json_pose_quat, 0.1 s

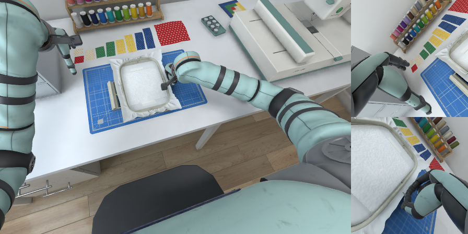R 524 -157 22, -1 -1 -100, 100 8 -1, 0, tips 15 35 90, 17 44 91, 5 37 53. L 563 131 188, 0 0 -100, -100 0 0, 81, tips 13 10 103, 18 -89 104, 3 -89 105. Camera 145 -23 556, 38 -18 -91, -31 -95 5
{"right": {"position": [0.524, -0.157, 0.022], "rotation": [0.000, -0.679, -0.734, 0.004], "gripper": 0.000, "thumb": [0.015, 0.035, 0.090], "index": [0.017, 0.044, 0.091], "middle": [0.005, 0.037, 0.053]}, "left": {"position": [0.563, 0.131, 0.188], "rotation": [0.000, 0.707, -0.707, -0.001], "gripper": 0.081, "thumb": [0.013, 0.010, 0.103], "index": [0.018, -0.089, 0.104], "middle": [0.003, -0.089, 0.105]}}

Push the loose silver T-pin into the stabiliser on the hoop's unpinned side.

{"right": {"position": [0.530, -0.150, 0.018], "rotation": [-0.002, -0.667, -0.745, 0.000], "thumb": [0.016, 0.040, 0.087], "index": [0.017, 0.040, 0.089]}}
